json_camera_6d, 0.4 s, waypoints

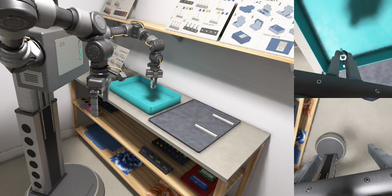R -174 27 781, -9 89 44, -13 43 -89, 110. L 42 -84 1478, -8 90 44, 97 -2 23, 14. Base. Camera 733, 9 -89 -44
{"right": {"position": [-0.174, 0.027, 0.781], "rotation": [0.988, 0.135, -0.081, -0.132, 0.430, -0.893], "gripper": 0.110}, "left": {"position": [0.042, -0.084, 1.478], "rotation": [-0.219, -0.445, 0.868, 0.972, -0.023, 0.233], "gripper": 0.014}, "base": [0.000, 0.000, 0.000]}

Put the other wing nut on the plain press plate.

{"right": {"position": [-0.174, 0.027, 0.780], "rotation": [0.988, 0.134, -0.082, -0.132, 0.430, -0.893], "gripper": 0.110}, "left": {"position": [-0.003, -0.135, 1.573], "rotation": [-0.659, -0.385, 0.646, 0.747, -0.234, 0.623], "gripper": 0.008}, "base": [0.000, 0.000, 0.000]}
